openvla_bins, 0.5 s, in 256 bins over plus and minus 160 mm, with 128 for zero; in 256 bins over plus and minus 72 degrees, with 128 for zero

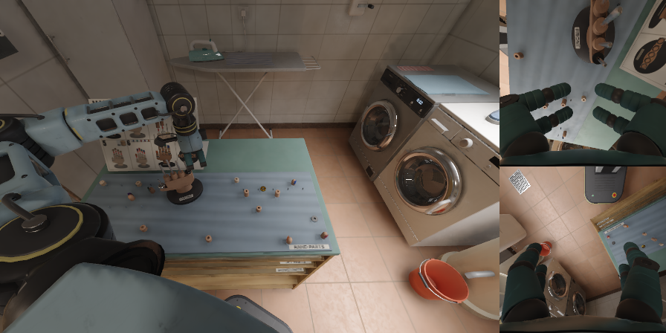R 346 75 168, 0 66 75, -88 -36 31, 112, tips 19 -66 131, 19 66 131, -19 66 131, -19 -66 131. L -175 -14 607, -1 66 75, -34 -71 62, 27, tips 19 22 109, 19 -22 109, -19 -21 109, -19 22 109. Base. Head 29 49. Camera 632, 0 -66 -75

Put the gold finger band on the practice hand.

128 128 128 128 128 128 255 128 128 128 128 128 128 128 128 128 128 128 128 222 157 165 128 134 134 63 128 128 128 128 128 128 128 128 128 128 128 128 128 128 128 128 128
